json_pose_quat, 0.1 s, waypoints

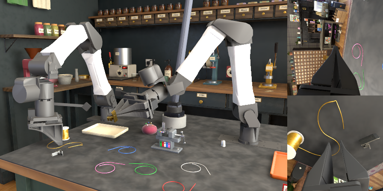R 402 -244 881, 5 -1 -100, 61 79 3, 20. L 360 -63 982, 93 -24 -28, -26 9 -96, 1. Camera 975 381 1179, -87 -47 -18, -47 88 0
{"right": {"position": [0.402, -0.244, 0.881], "rotation": [0.026, 0.323, 0.946, 0.006], "gripper": 0.020}, "left": {"position": [0.360, -0.063, 0.982], "rotation": [0.373, -0.482, 0.638, -0.470], "gripper": 0.001}}

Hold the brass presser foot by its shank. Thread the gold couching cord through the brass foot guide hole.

{"right": {"position": [0.403, -0.244, 0.881], "rotation": [0.028, 0.327, 0.944, 0.007]}, "left": {"position": [0.360, -0.064, 0.983], "rotation": [0.374, -0.484, 0.635, -0.473], "gripper": 0.000}}
